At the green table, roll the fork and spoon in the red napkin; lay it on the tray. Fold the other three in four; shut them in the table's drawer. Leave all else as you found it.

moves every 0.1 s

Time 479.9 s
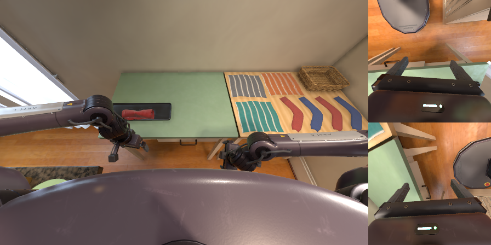C560 R549659292500594534483534407110e621560271 L440647298500600500402500518110e376551273 E500560

hold
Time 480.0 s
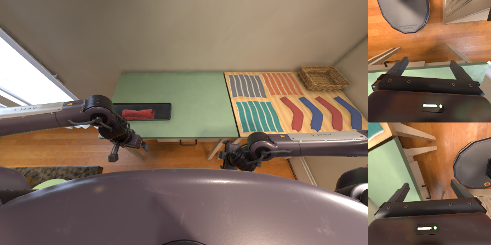C560 R549659292500594534483534407110e621560271 L440647298500600500402500518110e376551273 E500560

done
